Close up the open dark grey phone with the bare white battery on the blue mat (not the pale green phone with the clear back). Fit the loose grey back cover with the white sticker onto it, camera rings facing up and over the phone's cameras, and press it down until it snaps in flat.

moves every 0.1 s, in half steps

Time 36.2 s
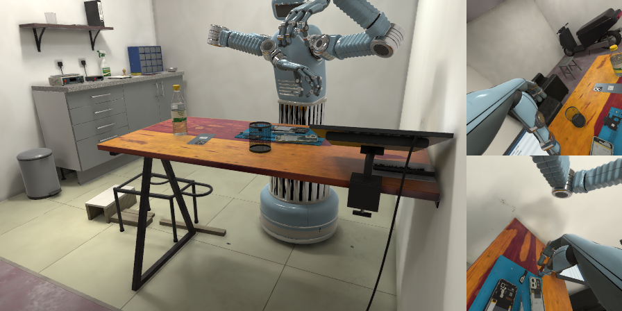C520 R571549563494597479576490435034t516581626i525606628m506655627r489656622l472656603e485490639 L555500527500600499576501565108t516477626i525345627m507345627r489344622l472344603e643503548

R500460500e512452511 L500458500e510450508
R500456502e512446511 L500454502e510444508
R500462502e510454510 L500460502e508452508
R500460500e510454510 L500462500e506454506
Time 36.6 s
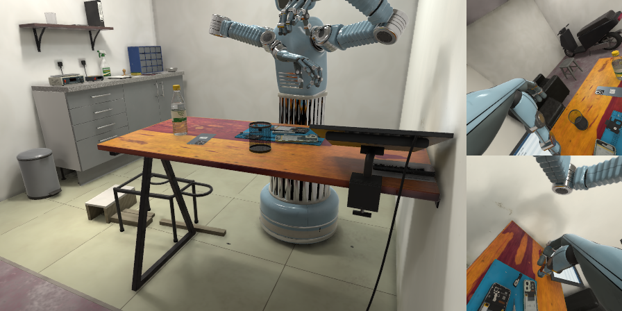C520 R571540564494598479576490435034t516581626i525606628m506655627r489656622l472656603e488480641 L555492527500600499576501565108t516477626i525345627m507345627r489344622l472344603e645491550

R500456500e512448511 L498458500e506450506
R500456502e512448511 L500456500500500500500e506446506
R500458502e510450508 L500456502e506448506
R500460500e510454506 L498462500e504456504
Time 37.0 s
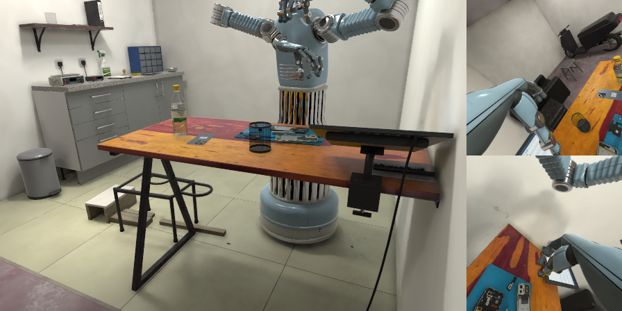C520 R571530563494598479576490435034t516581626i525606628m506655627r489656622l472656603e490468643 L555482527500600500576500565108t516477626i525345627m507345627r489344622l472344603e647480552

R500462500500500498500e510456506 L498464500e502458504
R500464500e510456506 L498464500500500500500e502458504
R498470500e508464504 L500470500e504462504
R498480500e504478504 L498480500e502474502
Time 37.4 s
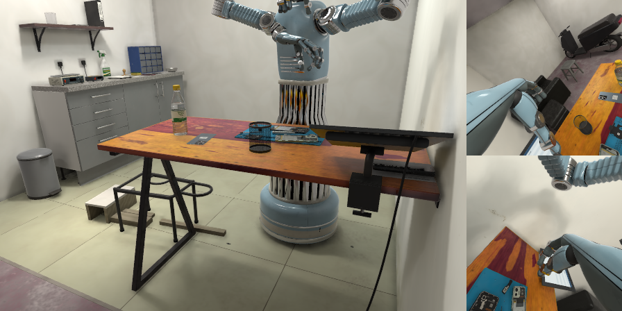C520 R571523563495598479576490435034t516581626i525606628m506655627r489656622l472656603e492459645 L555475526500600500576500565108t516477626i525345627m507345627r489344622l472344603e647471553

Re502492502 L498492500e502488502
L498498500500500500500
hold
hold
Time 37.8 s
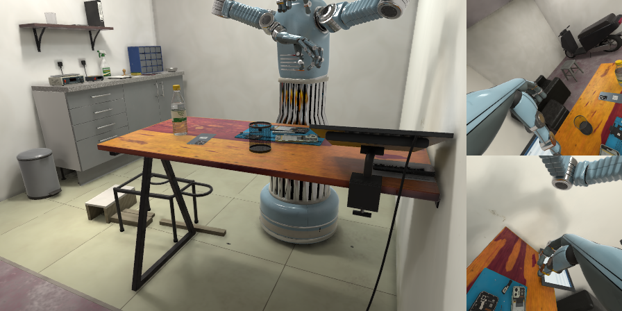C520 R571523563495598479576490435034t516581626i525606628m506655627r489656622l472656603e492458645 L554475526500600500576500565108t516477626i525345627m507345627r489344622l472344603e647469553

hold
hold
hold
Lr499514504l500504503
Lr499553499l502530515
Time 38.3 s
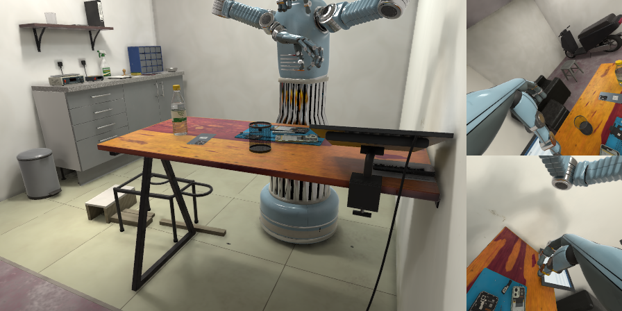C520 R571523563495598479576490435034t516581626i525606628m506655627r489656622l472656603e492458645 L554475526500600500576500565108t516477626i525345627m507345627r488347623l472345604e647469553

Li501500500r501582474l507575506
Lr502572450l508587471
Lr502538454l506559445
Lr501510478l501519458
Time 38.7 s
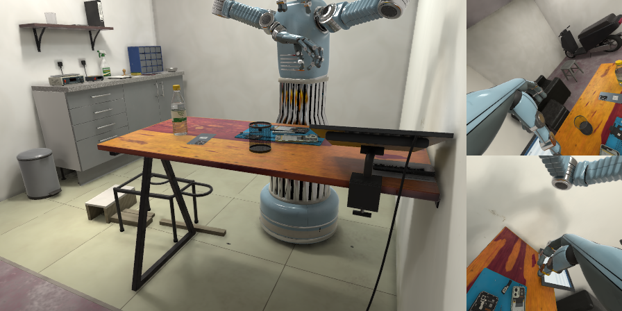C520 R571523563495598479576490435034t516581626i525606628m506655627r489656622l472656603e492458645 L554475526500600500576500565108t516478627i526345627m507345627r490435581l479438584e647469553

Lr501501496l500501480
Lr501501497l501500495
Lr500501497l501500497
Rt500496501i500508499m500487502r500488502l500497503 Lt500498500i500502500m500502500r500501496l501500498
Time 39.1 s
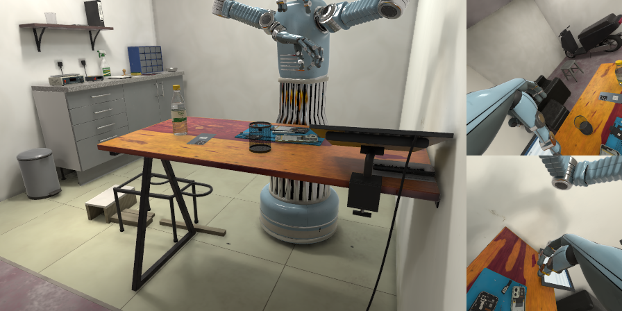C520 R571523563495598479576490435034t516581626i525606628m506655627r489656622l472656603e492458645 L554475526500600500576500565108t516477626i526345627m507345627r491437574l479439564e647469553

R492498502502506500500t500471502i499522499m500475502r500473500l501479505 L498500502t500492502i500512500m500512500
R478498503502512500500t500460502i499532499m500487500r500487499l502482506 L492504500500502500500t500490502i500512500
R460498508502520498500t500461501i499533499m500509498r500510498l500504497 L486508499t500490500i500512500m500512500
R443498511504528498500t501469498i500525499m500519498r500520499l499516495 L480510497500504500500t500488500i500512500m500512500
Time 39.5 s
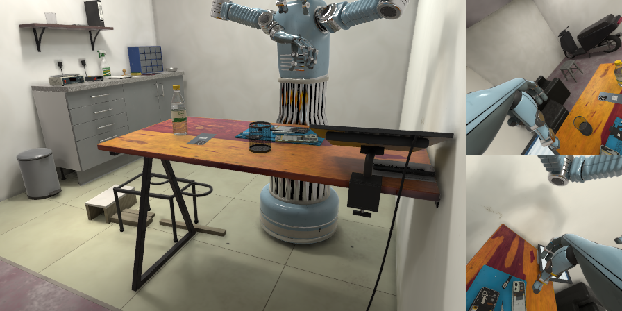C520 R566523564494598481570490429079t516544629i525638628m506641628r489641623l473642609e489462648 L553476526500600500577500564094t516467628i526358627m506357627r491437572l479439563e646470552

R433498511504532498500t501483499i500514500m500515499r500514500 L476514497500504500500t500490499i500512500m500512500
R431498513504534498500t500486498i500509500r500506500l500502499 L470518497500504500500t500493500i500512500m500512500
R429498515506534498500t499492498l500502499 L466522498500506500500i500512500m500512500
R427496516506532498500 L460524498500508500500t500496499i500512500m500512500
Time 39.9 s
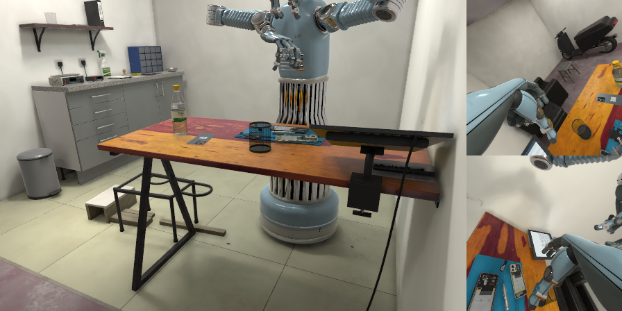C520 R553523567491599485552492415108t516525627i525654628m507655627r489656622l473654605e482467658 L547479525500600500579499562072t516459628i526371627m506371627r491437572l479439563e641472550

R425496518504532498500 L456530500500508502500t500491500i500512500m500512500
R421496520504534498500t500499500 L452534502500508502500t500488500i500505500m500505500
R419496524504534496500 L446538505498508500500t500488500i500505500m500505500
R417494528504532496500 L442542507498508500500t500488499
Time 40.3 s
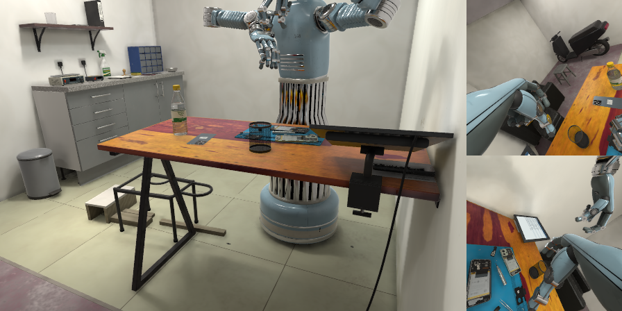C520 R534522572491599491525494403108t516522626i525655627m507655627r489656622l472655604e478468668 L536488525500600500583500556047t516447628i526384627m506383627r491437572l479439563e633478547

R412494532504532496500t500501500 L437548511500510502500t500496500i500501500m500501500
R410494534504532496500 L435552513500510502500t500496500i499504499m500504499r500500497l501500499
R408494536502532496500 L433558517500510502500t500495499i500501500m500501500r500500499l501500500
R406492538502530496500 L429564521500512502500t500496499
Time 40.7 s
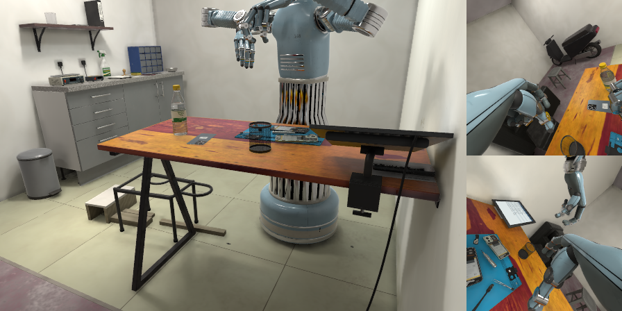C520 R516521578493600495504496400108t516523627i525655627m507655627r489656622l472655604e474467682 L523497527500600500586500551038t516441628i525387627m506386627r491437571l480439562e622486546

R406490542502530498500 L427568520500512500500t500496499
R408490542504528498500 L429568523498512500500i500499500l500500501
R410490544502526496500 L431568523498510502500
R410490546502526496500e503480564 L433572523500510502500
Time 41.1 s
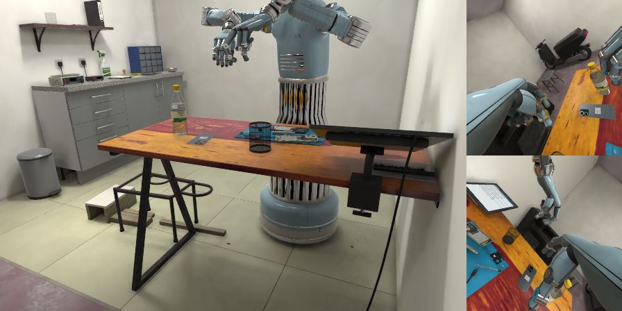C520 R494518589495600498479498402108t516523627i525655627m507655627r489656622l472655604e474464696 L505514533500600500591500542033t516435627i526386627m506386627r491437572l479439563e611495547

R410490548502524498500e507478560 L435574525500510502500
R412488548500522498500e509482559 L437576523500510502500
R413488552500520498500 L441578523500512502500
R413488552502518498500 L443578523500512502500
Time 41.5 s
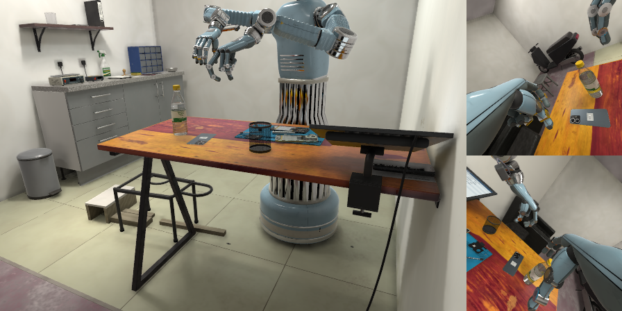C520 R474516600497600499463498407108t516523627i525655627m507655627r489656622l472655604e476460710 L491531538500600500594500534033t516435627i526386627m506386627r491437572l479439563e600504551

R413488554502518498500 L445580521500510502500
R415488554500518498500 L447584519500510502500
R423490550500514498500 L449588518498510502500
R436490543500512498500 L453588516498510502500
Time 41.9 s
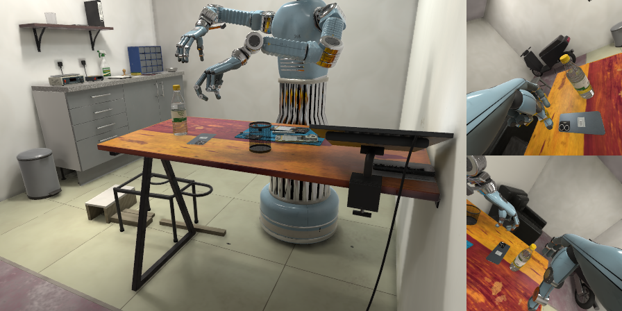C520 R458514610499600500453500412108t516523627i525655627m507655627r489656622l472655604e479458720 L480547542500600500596500526033t516435627i526386627m506386627r491437572l479439563e590512557

R452492532500510500500 L457592512500510500500
R465494524500506500500 L462592508500510500500
R479496513 L470584505500510502500
R494498506 L478572503500508502500
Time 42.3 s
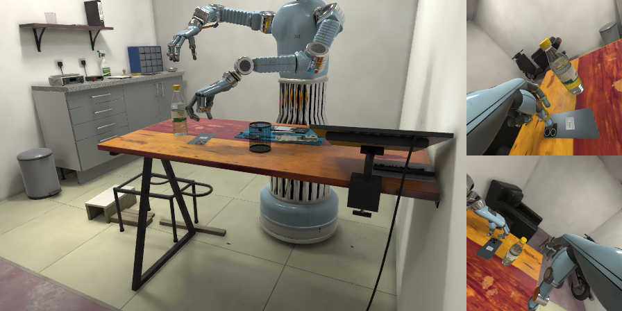C520 R448513617500600500448500415108t516523627i525655627m507655627r489656622l472655604e481457723 L470569545500600500599500517033t516435627i526386627m506386627r491437572l479439563e581516564

L484556499500506502500
L490542498500504502500
L496524498
L500510498
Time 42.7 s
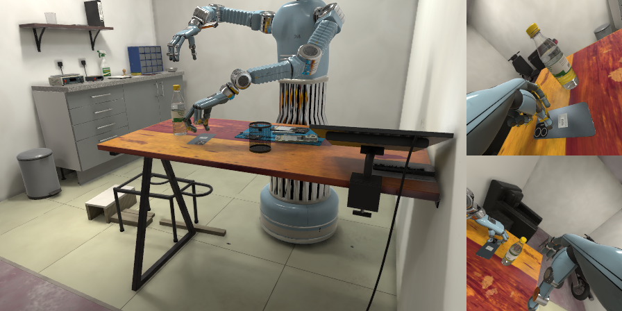C520 R448513617500600500448500415108t516523627i525655627m507655627r489656622l472655604e481457723 L468578545499600500599501514033t516435627i526386627m506386627r491437572l479439563e576518568

hold
hold
L500510496
L500524494
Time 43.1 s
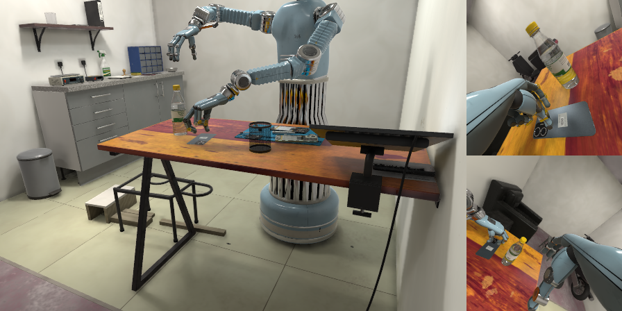C520 R448513617500600500448500415108t516523627i525655627m507655627r489656622l472655604e481457723 L468579545499600500599501514033t516435627i526386627m506386627r491437572l479439563e575518569

L500528496498500500500
L502526498
L502520500
L500512498
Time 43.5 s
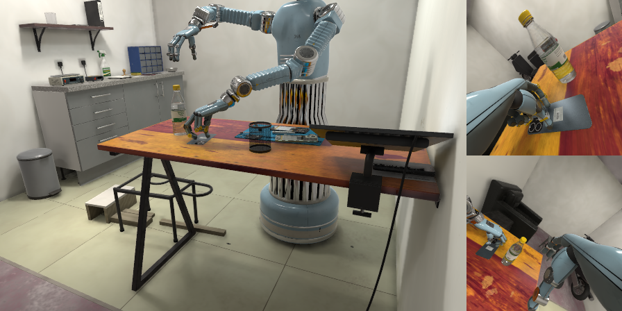C520 R448513617500600500448500415108t516523627i525655627m507655627r489656622l472655604e481457723 L468585544499600500599501514033t516435627i526386627m506386627r491437572l479439563e573519572

L500504500
hold
hold
hold
L500502500
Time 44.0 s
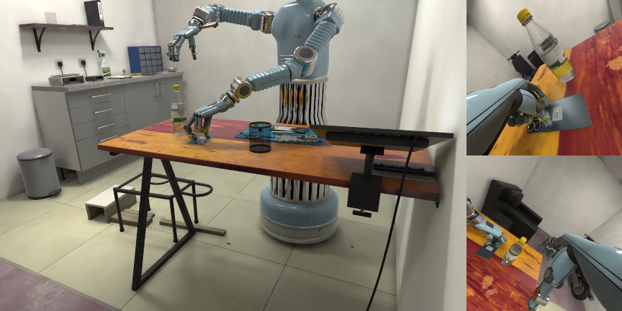C520 R448513617500600500448500415108t516523627i525655627m507655627r489656622l472655604e481457723 L468586544499600500599501514033t516435627i526386627m506386627r491437572l479439563e573519572

hold
hold
L511502515
L525502531500502500500
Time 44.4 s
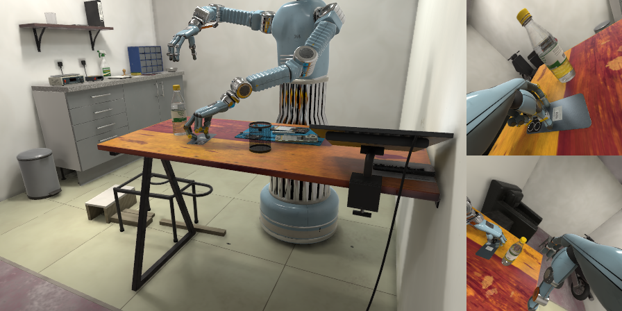C520 R448513617500600500448500415108t516523627i525655627m507655627r489656622l472655604e481457723 L468586545499600499599501514033t516435627i525386627m506386627r491437572l479439563e574520571

L536504550500504500500i500499501e559524483
L541504566500504498500
L542504574502504498500
L542504576502504498500
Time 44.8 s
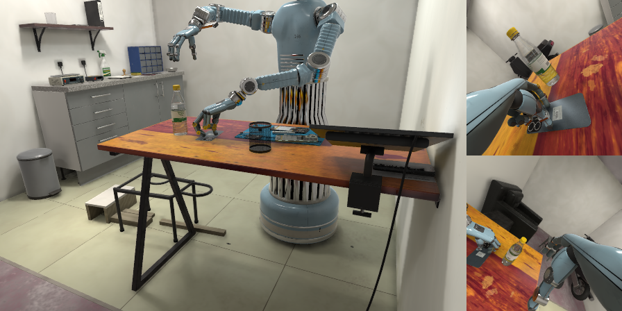C520 R448513617500600500448500415108t516523627i525655627m507655627r489656622l472655604e481457723 L476586558499600499599501511033t516435627i525385627m506386627r491437572l479439563e587527569

L540504576500504498500
L538504578500504498500
L534504578502504498500
L532504580502506498500
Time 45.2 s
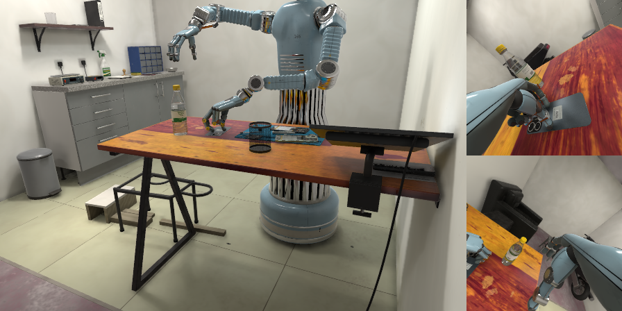C520 R448513617500600500448500415108t516523627i525655627m507655627r489656622l472655604e481457723 L484586575499600500600501509033t516435627i525385628m506386627r491437572l479439563e597534573

L530504582i500501500
L530504582500504498500
L528504581
L524504579500504500500
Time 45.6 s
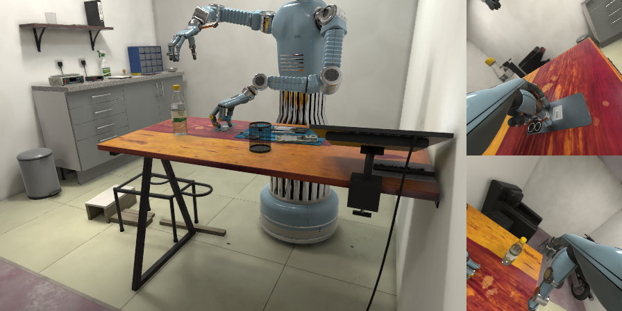C520 R448513617500600500448500415108t516523627i525655627m507655627r489656622l472655604e481457723 L490586590499600500600501506033t516435627i525386627m506386627r491437572l479439563e603541580

L521504571
L517504559500502498500
L512504545500502498500i501500501
L508504532
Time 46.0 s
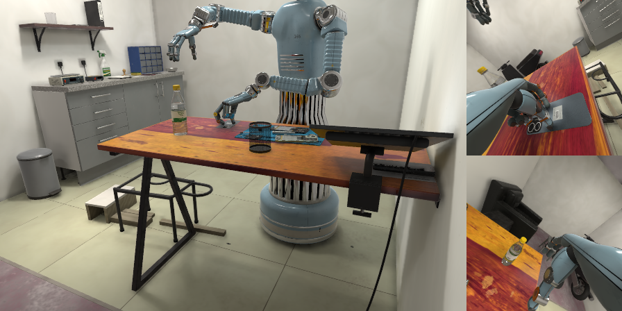C520 R448513617500600500448500415108t516523627i525655627m507655627r489656622l472655604e481457723 L494586605498600499600502504033t516435627i526386627m506386627r491437572l479439563e605545586

L505504516
hold
L502504500i500499500
hold
L502504502
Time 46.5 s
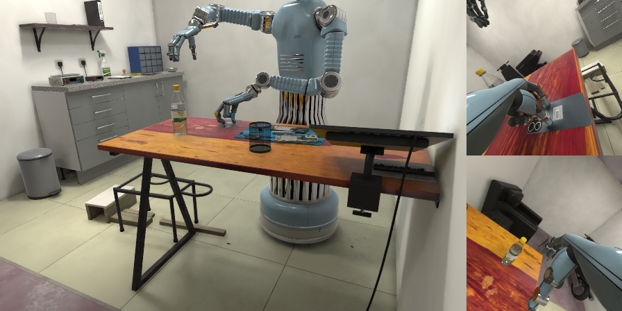C520 R448513617500600500448500415108t516523627i525655627m507655627r489656622l472655604e481457723 L495586607498600500600502504033t516435627i526386627m506386627r491437572l479439563e605546587

L506504508500502498500
L509504518
L513504529500504498500i499500501
L516504537
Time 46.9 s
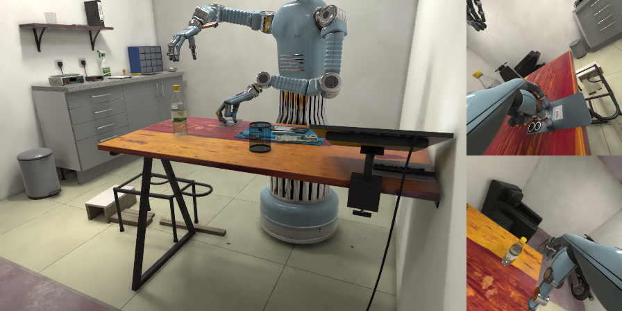C520 R448513617500600500448500415108t516523627i525655627m507655627r489656622l472655604e481457723 L497586612499600500600501502033t516435627i526386627m506386627r491437572l479439563e606547588

L518504539500504500500
L520504539500506500500
L517504531
L511504523498502498500
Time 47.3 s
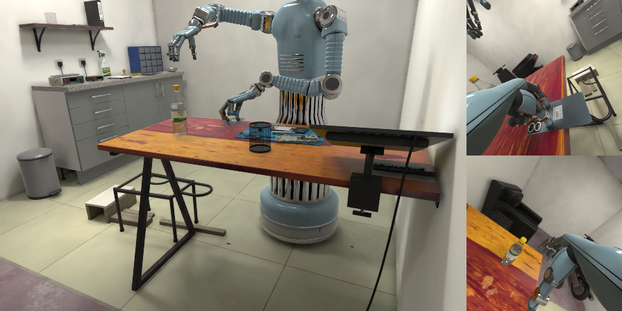C520 R448513617500600500448500415108t516523627i525655627m507655627r489656622l472655604e481457723 L500586619498600500600502499033t516435627i525386628m506386627r491437572l479439563e609548592

L505502512
L504498504500502498500
L502490500
L500484500
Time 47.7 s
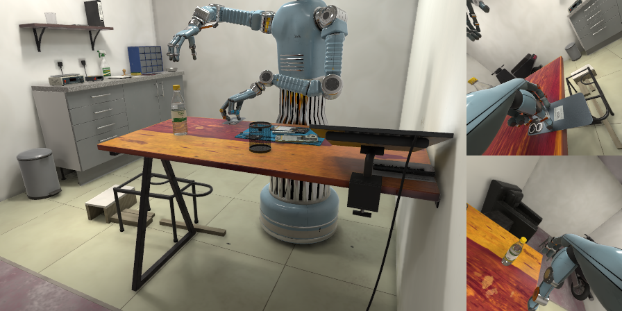C520 R448513617500600500448500415108t516523627i525655627m507655627r489656622l472655604e481457723 L501584620499600500600501499033t516435627i525385628m506386627r491437572l479439563e609549592

L500488500i500500499
hold
L500498500
hold
Lt500507501i500495500m500494500
L502498506500504500500t500519501i500483500m500482500
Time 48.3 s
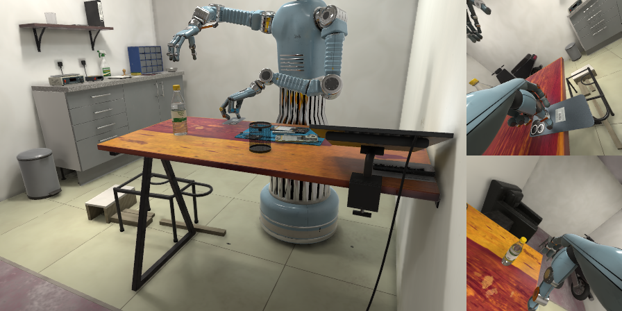C520 R448513617500600500448500415108t516523627i525655627m507655627r489656622l472655604e481457723 L500583620499600500600501498033t516435627i525385627m506386627r491437572l479439563e608548592

L506498510500510500500t500525500i500477500m500476500
L507496516500516500500i500482500
L509496520500518500500i500491500
L509496522500520500500
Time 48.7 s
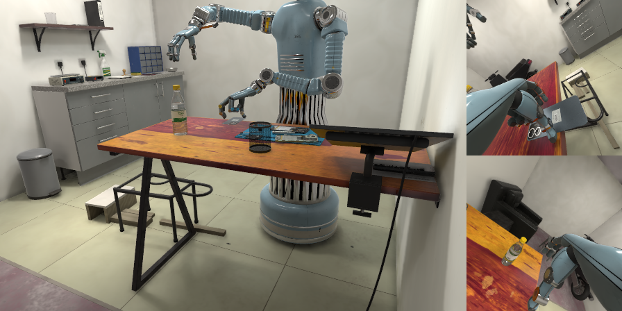C520 R448513617500600500448500415108t516523627i525655627m507655627r489656622l472655604e481457723 L502582624499600500599501488081t516459627i525362628m506361627r491437572l479439563e608547588

L511498525500522500500
L509498524500522500500e492480468
L509498522502522500500e490480467
L509500522502522500500
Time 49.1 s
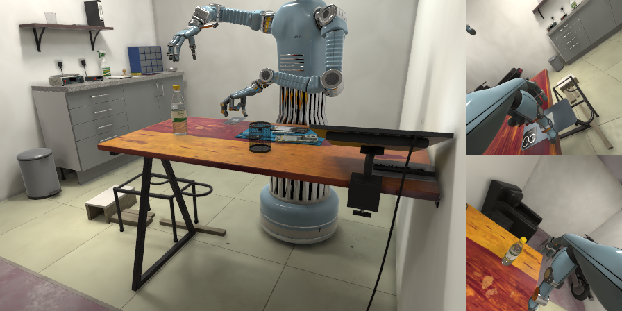C520 R448513617500600500448500415108t516523627i525655627m507655627r489656622l472655604e481457723 L504582629499600500596501472082t516460627i525361628m506361627r491437572l479439563e607543582

L511502523500520500500
R500498500 L507500518500516500500
L505502514502512500500
L504500506500506500500
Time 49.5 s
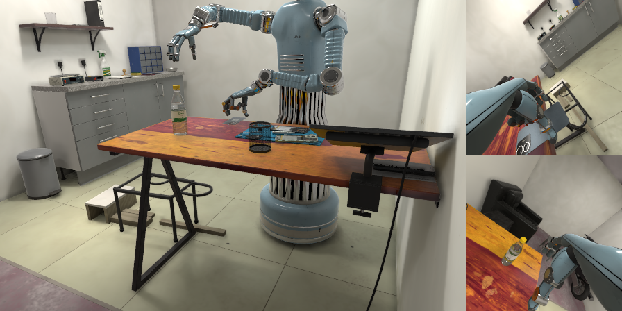C520 R448513617500600500448500415108t516523627i525655627m507655627r489656622l472655604e481457723 L505582633499600500592501460082t516460627i525361628m506361627r491437572l479439563e605541579

hold
hold
hold
L498506500
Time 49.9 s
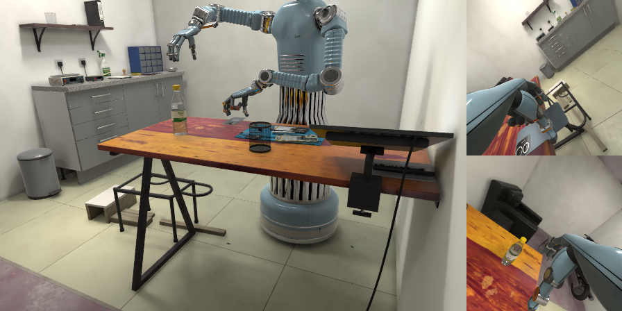C520 R448513617500600500448500415108t516523627i525655627m507655627r489656622l472655604e481457723 L506583633499600500591501459082t516460627i525361628m506361627r491437572l479439563e605541579

L498512502502498498500
L500516502
L500518502500498498500
L500518500
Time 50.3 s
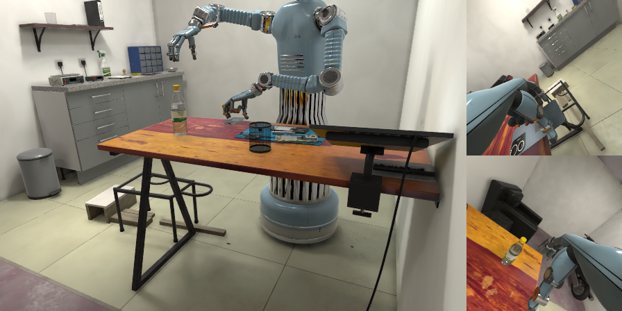C520 R448513617500600500448500415108t516523627i525655627m507655627r489656622l472655604e481457723 L505586633500600500592500460082t516460627i525361628m506361627r491437572l479439563e605541580

L500512500500498500500
L500506500
hold
hold
Lt500495500i500504500m500505500
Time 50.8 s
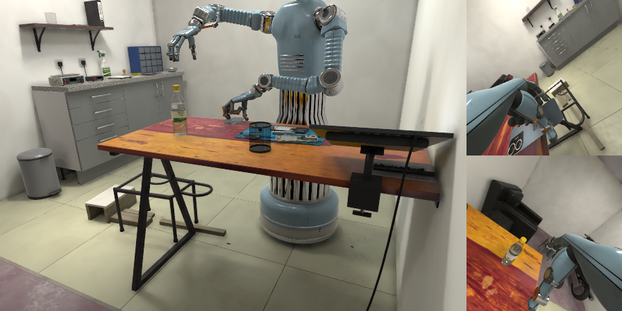C520 R448513617500600500448500415108t516523627i525655627m507655627r489656622l472655604e481457723 L505588633500600501592500461082t516460627i525361628m506361627r491437572l479439563e605542581

hold
Lt500495500i500504500m500505500
Lt500495500i500504500m500505500
Lt499495500i500504500m500505500
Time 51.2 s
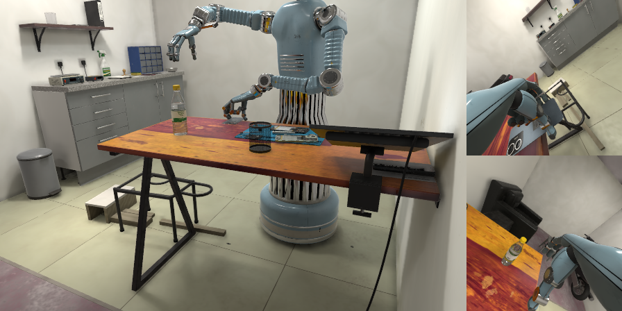C520 R448513617500600500448500415108t516523627i525655627m507655627r489656622l472655604e481457723 L505588633500600501592500461069t517452628i525366628m506367627r491437572l479439563e605542581

Lt499500500i500505500m501500500
Lt500499500i500501500m500501500l501500499
Lt500496500i500501500m500503500r500500497l501500497
Lt501493500i500502500m500504500r500501496l501500496
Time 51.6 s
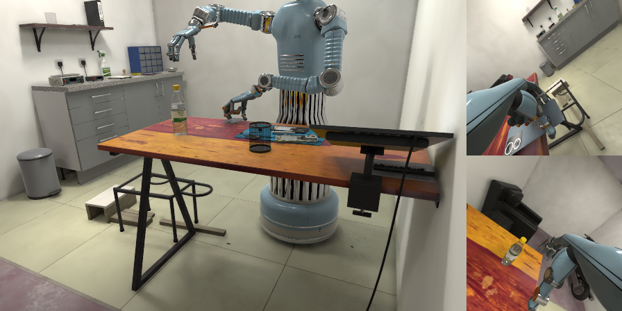C520 R448513617500600500448500415108t516523627i525655627m507655627r489656622l472655604e481457723 L505588633500600501592500461067t516451628i525367627m507367627r491437570l479439561e605542581

Lm500504500
Lt500494500i500505500m500506500r500500496l501500497
Lr500500496l501500497
Ll501500497
